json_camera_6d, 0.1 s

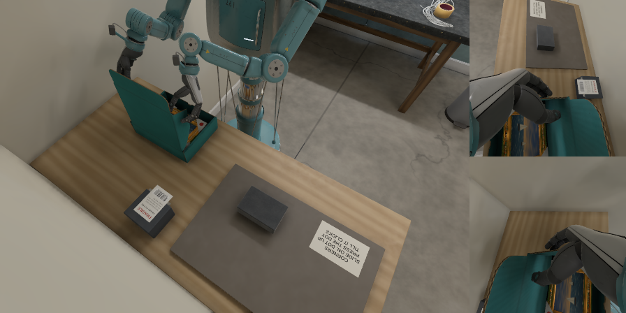R -400 -257 948, -6 100 5, -61 -8 79, 62, tips 16 9 124, 21 84 125, 4 88 126. L -190 -142 876, -67 69 28, -73 -58 -35, 40, tips 15 -21 125, 21 -73 126, 4 -78 126. Base. Camera 922, -1 -52 -85
{"right": {"position": [-0.400, -0.257, 0.948], "rotation": [-0.789, -0.014, -0.614, -0.611, -0.076, 0.788], "gripper": 0.062, "thumb": [0.016, 0.009, 0.124], "index": [0.021, 0.084, 0.125], "middle": [0.004, 0.088, 0.126]}, "left": {"position": [-0.190, -0.142, 0.876], "rotation": [0.081, 0.439, -0.895, -0.735, -0.581, -0.351], "gripper": 0.040, "thumb": [0.015, -0.021, 0.125], "index": [0.021, -0.073, 0.126], "middle": [0.004, -0.078, 0.126]}, "base": [0.000, 0.000, 0.000]}

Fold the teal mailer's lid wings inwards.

{"right": {"position": [-0.392, -0.255, 0.947], "rotation": [-0.784, 0.000, -0.620, -0.619, -0.055, 0.783], "gripper": 0.058, "thumb": [0.016, 0.009, 0.124], "index": [0.021, 0.084, 0.125], "middle": [0.003, 0.080, 0.125]}, "left": {"position": [-0.196, -0.148, 0.880], "rotation": [0.062, 0.440, -0.896, -0.722, -0.600, -0.344], "gripper": 0.060, "thumb": [0.015, -0.010, 0.124], "index": [0.021, -0.085, 0.125], "middle": [0.004, -0.085, 0.125]}, "base": [0.000, 0.000, 0.000]}
